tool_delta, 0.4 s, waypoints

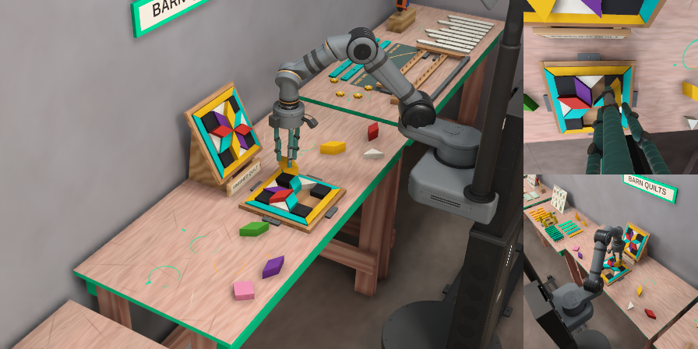R 85 1259 1987, 0 100 0, -18 0 98, 44. Base. Camera 1377, 0 55 83, 100 0 0

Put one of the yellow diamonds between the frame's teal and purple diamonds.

R518471516500501509495 B500500500
